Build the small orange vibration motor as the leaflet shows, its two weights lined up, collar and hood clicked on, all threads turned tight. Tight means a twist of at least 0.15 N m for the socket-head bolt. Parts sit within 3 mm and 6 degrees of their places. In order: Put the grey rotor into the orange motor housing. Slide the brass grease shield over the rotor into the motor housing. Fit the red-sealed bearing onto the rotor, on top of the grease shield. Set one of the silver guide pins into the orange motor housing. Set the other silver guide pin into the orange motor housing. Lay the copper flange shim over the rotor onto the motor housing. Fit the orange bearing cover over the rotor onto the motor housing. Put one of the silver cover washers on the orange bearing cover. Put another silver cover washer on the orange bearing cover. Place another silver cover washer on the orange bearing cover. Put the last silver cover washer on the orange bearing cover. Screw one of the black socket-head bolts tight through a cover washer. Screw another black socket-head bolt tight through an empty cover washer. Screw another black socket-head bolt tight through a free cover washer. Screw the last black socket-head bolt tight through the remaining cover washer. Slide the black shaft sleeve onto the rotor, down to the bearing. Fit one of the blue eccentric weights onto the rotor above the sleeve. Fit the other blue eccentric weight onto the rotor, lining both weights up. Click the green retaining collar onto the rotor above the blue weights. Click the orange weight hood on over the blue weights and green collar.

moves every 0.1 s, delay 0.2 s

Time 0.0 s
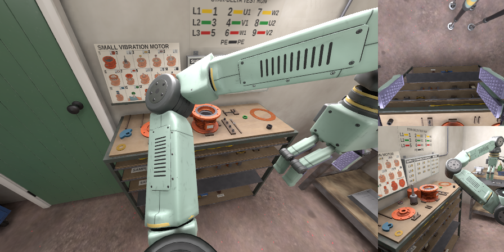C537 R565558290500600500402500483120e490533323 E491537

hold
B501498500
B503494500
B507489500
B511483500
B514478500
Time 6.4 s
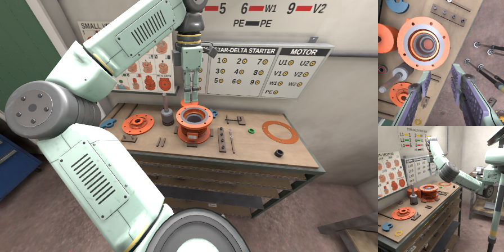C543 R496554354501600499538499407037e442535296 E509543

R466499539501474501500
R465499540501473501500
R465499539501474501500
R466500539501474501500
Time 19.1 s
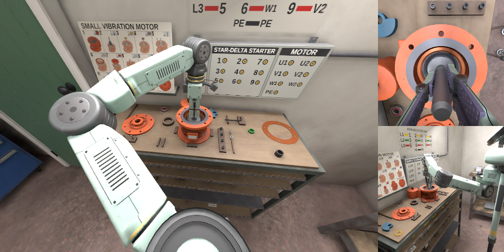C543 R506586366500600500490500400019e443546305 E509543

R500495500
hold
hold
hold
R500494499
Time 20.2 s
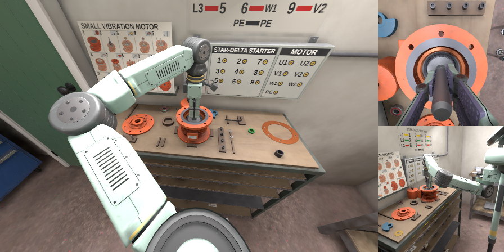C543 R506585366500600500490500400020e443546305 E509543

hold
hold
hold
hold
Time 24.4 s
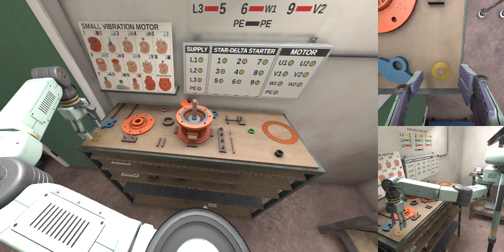C543 R385605352501600500490500400064e419560271 E509543

hold
hold
R501502500500500500492
R501509501
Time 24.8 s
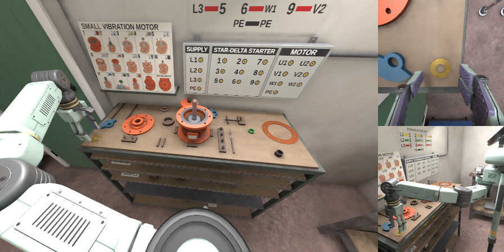C543 R384606352500600500490500400064e419560271 E509543

R501517501
R501519501
R500515500
R500508500
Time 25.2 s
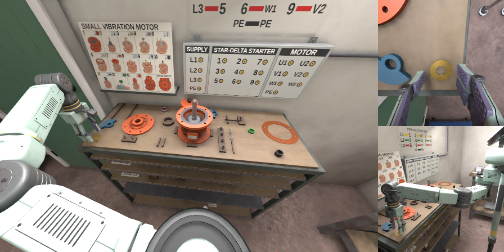C543 R384611353500600500490500400056e419563270 E509543

hold
hold
hold
R500500500501499500485
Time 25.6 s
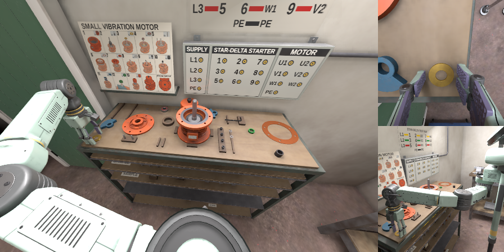C543 R384614353500600500490500400056e418564270 E509543

hold
R500500500500500500500
hold
hold
hold
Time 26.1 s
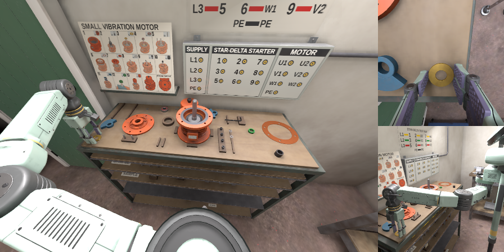C543 R384614353500600500491500400045e418564270 E509543

R500500500500500500494
hold
hold
hold
hold
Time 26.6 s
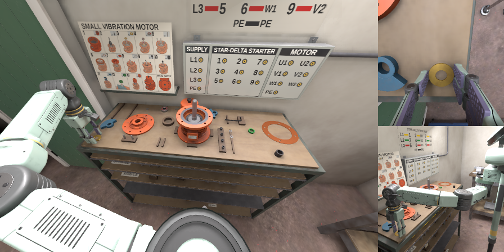C543 R384614353500600500491500400044e418564269 E509543

hold
R500495500
R502488500
R512483501
R524479503
R534475504
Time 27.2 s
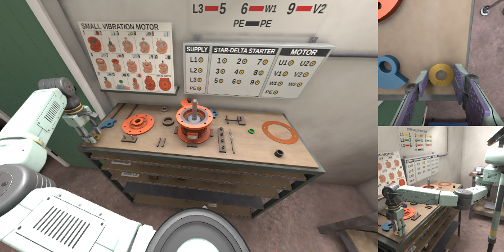C543 R385611353500600500491500400044e419562269 E509543

R540471503
R543468503
R545468504
R545468504
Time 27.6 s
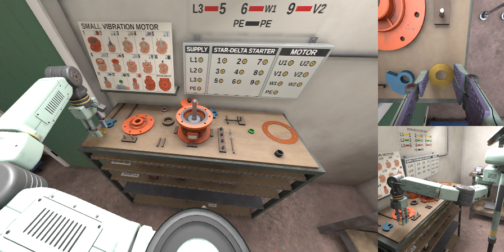C543 R400599354499600501491501400044e420555268 E509543

R543469504
R543469504
R544469505
R545468505
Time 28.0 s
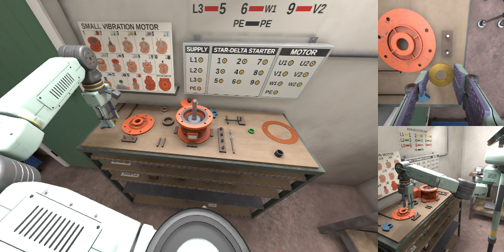C543 R419586356500600500491500400044e423547270 E509543

R543469504
R543469504e511488515
R543470504e511493519
R546474504e513492520
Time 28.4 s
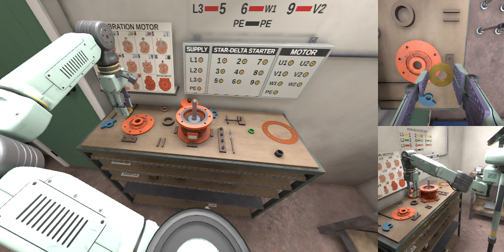C543 R439572359500600500491500400044e428540275 E509543

R548478505
R549483505
R552487505
R554493505
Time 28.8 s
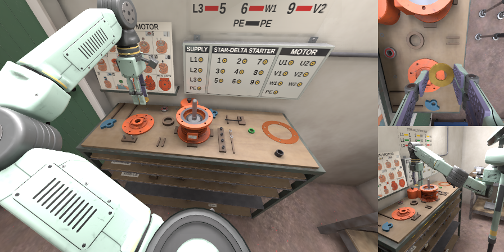C543 R459561361500600500491500400044e434535283 E509543

R554497505
R554500505
R552500505
R553500505
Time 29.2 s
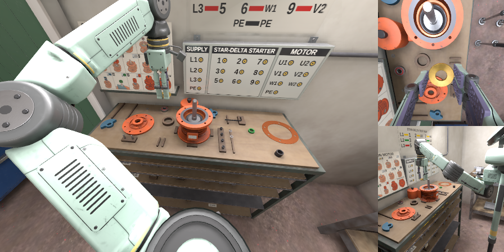C543 R482558364500600500491500400044e442531293 E509543

R551501505
R534511503
R515519502e501503504
R504515501
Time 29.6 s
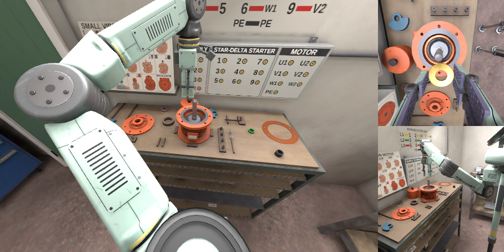C543 R504559366499600500491500400044e451530301 E509543

hold
hold
hold
R499504500
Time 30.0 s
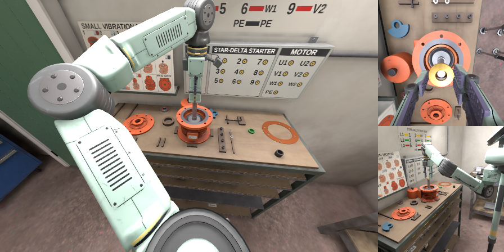C543 R506564366500600500491500400044e450530301 E509543

R499508500
R500511500
R500513500
R500519500
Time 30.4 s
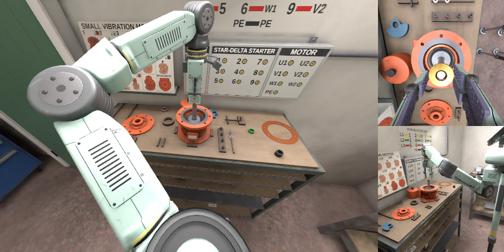C543 R506567366500600500491500400044e449532301 E509543

R500524500
R500527500
R500526500
R500525500
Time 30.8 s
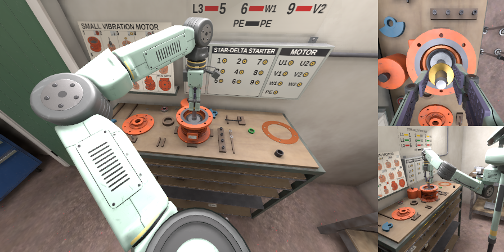C543 R506576366500600500491500400044e446536302 E509543

R500522500
R500516500
R500511500
hold
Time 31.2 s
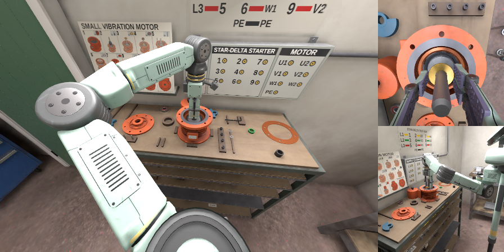C543 R506586366500600500491500400044e444540302 E509543

hold
hold
R500501500500500500510
hold
hold
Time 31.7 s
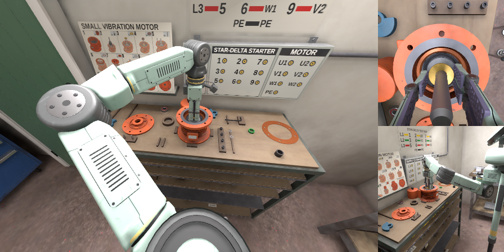C543 R506587366500600500491500400045e444540302 E509543

hold
hold
hold
R500486500
R500471500500500500482
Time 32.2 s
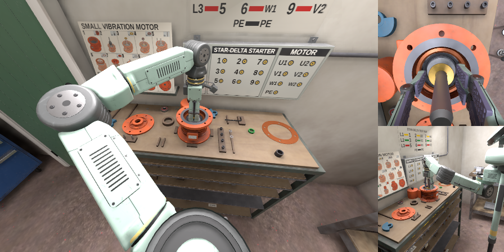C543 R506587366500600500491500400055e444540302 E509543

R500459500
R500451500
R500446499502500500500e512484499
R498448498505500498500e505492498
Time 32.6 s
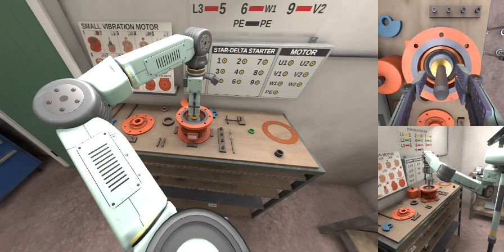C543 R506574366500600500491500400045e448534302 E509543

R491452497514498492500e485497482
R484460495524497486500
R478474493532496481500
R476488492535496478500
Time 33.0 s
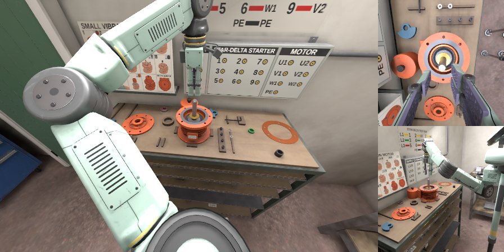C543 R504552365508598516493516402037e441533293 E509543

R475497493537496476500
R474501495537497476500
R472511502533498478500
R471522511527498481500
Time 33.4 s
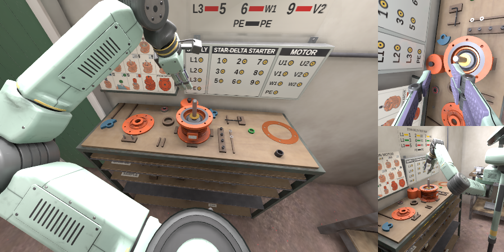C543 R494547362533569564512564424037e418561268 E509543

R475532521516499488500e499575479
R479537527507500495500e505548493
R480541530e506536500
R481541530500500499500e507530503
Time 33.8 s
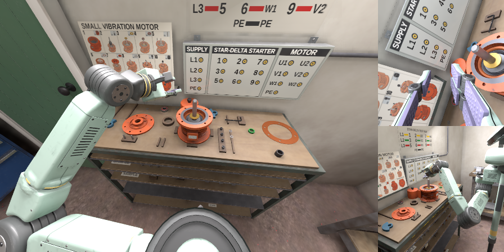C543 R482557368543535583530581450037e417594258 E509543

R482541531
R483539530
R482541531
R482541531
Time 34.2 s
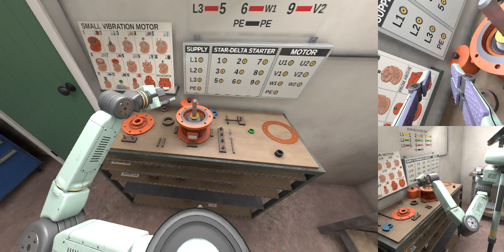C543 R473575381544533583531582451037e420607261 E509543

R482540531
R483538529
R486536523
R490530516
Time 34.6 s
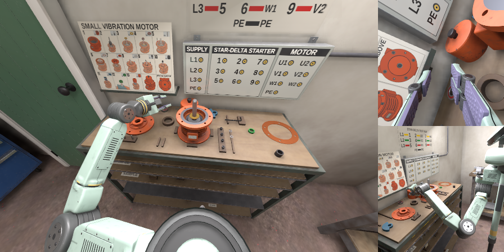C543 R465592394544534583531581451037e424615265 E509543

R493517515
R493504518
R493498521
R494497520
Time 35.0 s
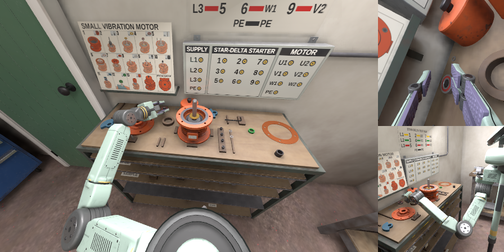C543 R461603402544534583531581451037e426617270 E509543

R497498513
hold
R499499500
hold
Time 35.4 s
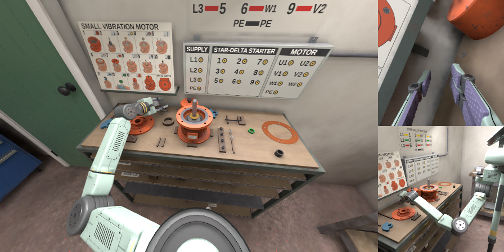C543 R459602409544534583531581451037e427615274 E509543

R500500500
R502502503
R504504507
R505505509
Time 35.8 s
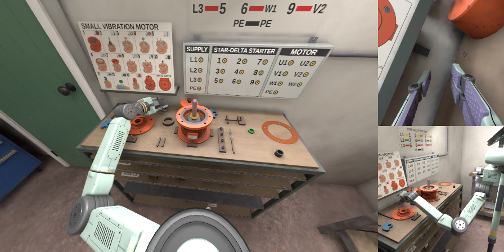C543 R459602409543534583531581451037e427615275 E509543

R504505509
R502506506
R501508502
R500506497
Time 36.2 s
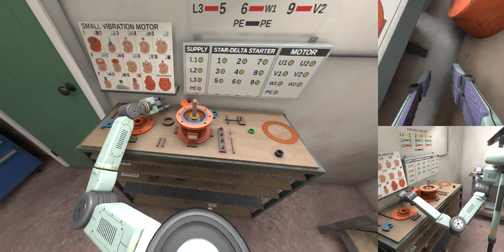C543 R461604413543534583531581451037e428615277 E509543

R500502494
R501501489
R501501484
R501501482
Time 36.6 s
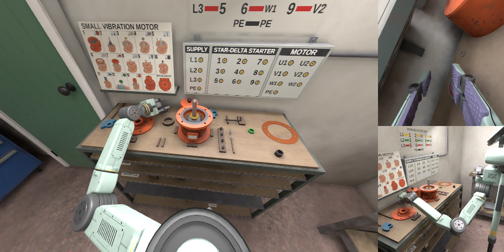C543 R461606410543534584531582451036e428617275 E509543

R501501482
R501501483
R501500483
R501497489
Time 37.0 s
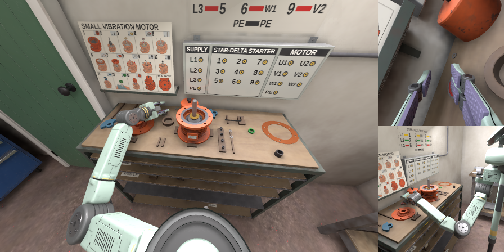C543 R461606403543534584531582451036e427619268 E509543

R500494496
R500491500
R500491501
R500494501
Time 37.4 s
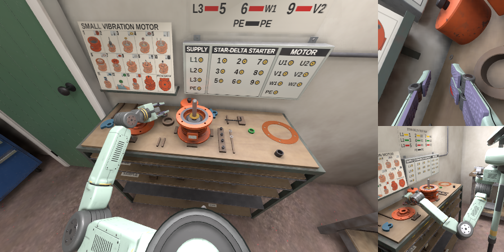C543 R462603400543534583531581451037e426619266 E509543

hold
hold
R500499499500502510528
R500497499499506521500
